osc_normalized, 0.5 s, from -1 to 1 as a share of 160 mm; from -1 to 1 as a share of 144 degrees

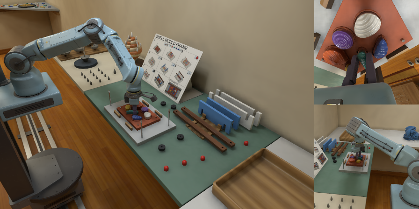R 423 -480 57, 0 1 -100, -56 -83 -1, 19. Base. Camera 13 -1243 657, 48 68 -55, 82 -58 0

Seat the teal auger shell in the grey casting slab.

[0.002, 0.001, -0.010, 0.000, -0.001, 0.000, 1.00, 0.000, 0.000, 0.000]
